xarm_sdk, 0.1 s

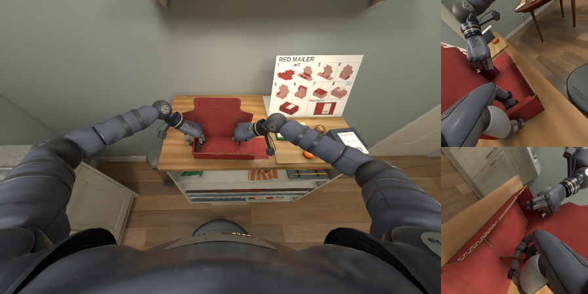R 535 -98 911, 37 0 -93, 0 100 0, 0, tips 18 42 105, 19 56 108, 6 45 63, -10 43 56, -22 42 51. L 503 115 916, -6 0 -100, 4 100 0, 7, tips 16 -33 125, 23 -56 124, 8 -56 123, -10 -43 53, -22 -42 51. Base. Head 0 57. Camera 115 -1 1496, 55 0 -84, 0 -100 0
right.set_servo_cartesian([534.7, -97.9, 911.5, 179.9, 21.7, 180.0])
right.set_gripper_position(0)
right.move_thumb(18.5, 42.4, 105.4)
right.move_index(18.7, 56.3, 107.8)
right.move_middle(6.3, 45.0, 62.6)
right.move_ring(-10.1, 43.1, 55.6)
right.move_little(-21.9, 41.6, 51.1)
left.set_servo_cartesian([503.2, 114.7, 915.7, -180.0, -3.2, 177.8])
left.set_gripper_position(65)
left.move_thumb(16.4, -33.4, 124.9)
left.move_index(22.9, -55.9, 123.5)
left.move_middle(7.9, -55.7, 122.5)
left.move_ring(-10.0, -43.4, 53.5)
left.move_little(-22.3, -41.7, 50.7)
base.move(0.0, 0.0, 0.0)
head.move(-0.1, 57.2)

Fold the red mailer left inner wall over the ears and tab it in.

right.set_servo_cartesian([537.3, -98.7, 907.1, 180.1, 21.4, 179.6])
right.move_thumb(24.6, 65.3, 83.4)
right.move_index(22.7, 36.1, 94.4)
right.move_ring(-10.2, 43.4, 55.4)
right.move_little(-21.5, 41.6, 51.1)
left.set_servo_cartesian([501.4, 119.1, 897.0, -180.0, -5.0, 178.2])
left.set_gripper_position(57)
left.move_thumb(16.3, -36.3, 124.1)
left.move_index(23.2, -57.2, 123.5)
left.move_middle(8.1, -57.0, 122.5)
left.move_ring(-9.9, -43.2, 54.0)
left.move_little(-21.7, -41.4, 51.3)
